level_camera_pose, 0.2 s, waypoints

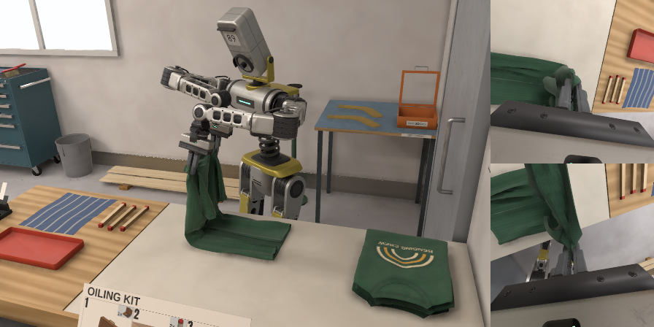R -144 625 1562, -18 98 6, -91 -19 38, 6. L -215 626 1379, -28 94 -18, -91 -19 38, 6. Base. Camera 1729, -2 40 92, 100 4 0
R464656640482598506409481538006 L446656595472594482409481538006 B500500500

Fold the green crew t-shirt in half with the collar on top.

R464656640481598506409481538004 L446656595472594482409481538005
